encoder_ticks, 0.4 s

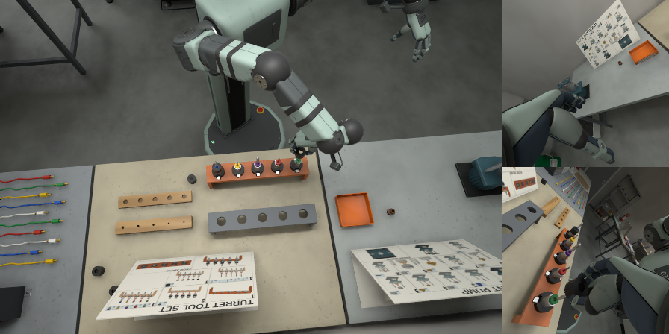R joints 119 -14 1 60 -69 -98 -133, 473 -101 237, -1 0 -100, -83 -56 1, 27, tips 12 20 104, 21 60 105, 5 59 105, -8 36 47. L joints 156 -14 -59 124 -56 -11 -15, 429 347 354, 0 0 -100, -100 0 0, 81, tips 13 10 103, 18 -89 104, 3 -89 105, -11 -90 102. Torso joints 760. Base. Camera 664 -446 1087, -27 20 -94, 60 80 0
3401,1891,2055,2726,1266,928,538,27,12,20,104,21,60,105,5,59,105,-8,36,47,3819,1884,1376,3458,1410,1924,1876,81,13,10,103,18,-89,104,3,-89,105,-11,-90,102,760,0,0,2048

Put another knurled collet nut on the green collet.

3372,1870,2047,2699,1265,941,537,12,14,33,101,19,53,104,5,54,103,-8,35,47,3819,1885,1376,3459,1410,1924,1874,81,13,10,103,18,-89,104,3,-89,105,-11,-90,102,760,0,0,2048
